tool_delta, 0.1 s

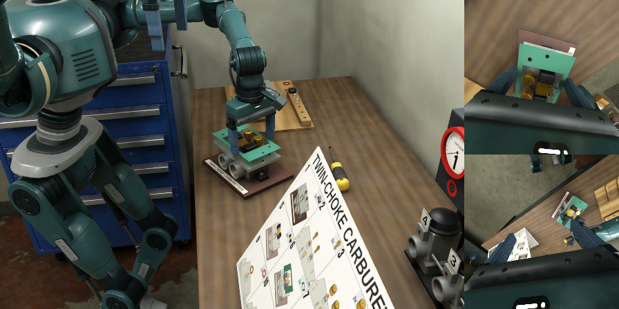R -130 263 842, 0 100 0, 26 0 96, 110. L 21 572 944, 1 100 1, -83 2 -56, 95. Base. Camera 674, -3 54 84, 100 5 0

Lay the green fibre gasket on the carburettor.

R500500500 L500500513500500500494 B500500500
